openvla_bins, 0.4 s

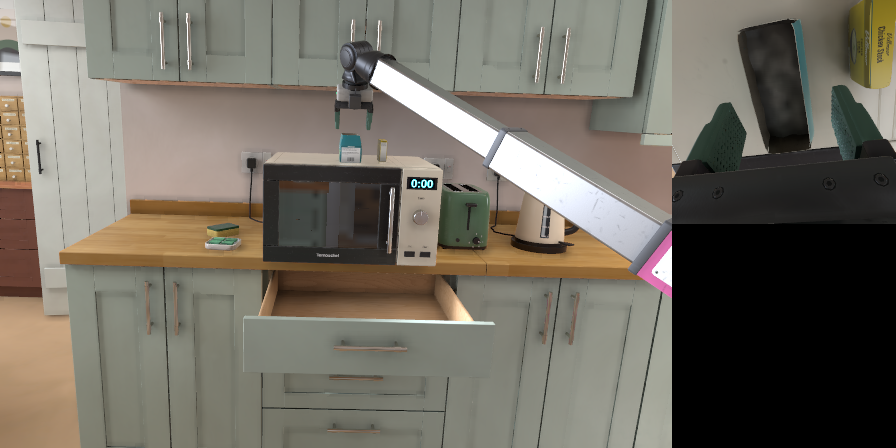R 47 -281 1416, -4 84 54, 100 3 3, 75. Camera 1284, 3 -98 -22

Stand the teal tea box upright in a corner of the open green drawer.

125 157 148 128 128 128 182
